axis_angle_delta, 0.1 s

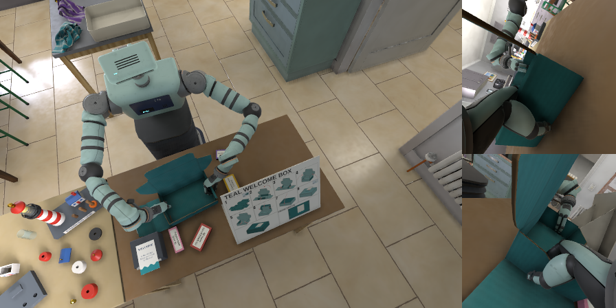R 588 -76 799, -24 2 -97, -8 100 4, 0, tips 15 31 104, 17 42 105, 4 43 105. L 582 153 798, 32 -9 -94, -20 97 -16, 6, tips 12 -25 104, 17 -43 104, 4 -44 105. Base. Camera 957 178 1878, -44 10 -89, 29 95 -4

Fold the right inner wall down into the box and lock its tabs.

right position: 0.0 0.4 -0.1; rotation: -0.97 0.01 0.23 0.2; thumb: 0.0 1.1 -0.4; index: -0.1 -0.7 -0.3; middle: 0.0 -0.4 -0.2
left position: 0.0 0.2 -0.1; rotation: -0.92 -0.35 -0.15 0.4; gripper: 0.0; thumb: 0.1 -1.2 -0.3; index: 0.0 0.3 -0.1; middle: 0.0 0.3 -0.1
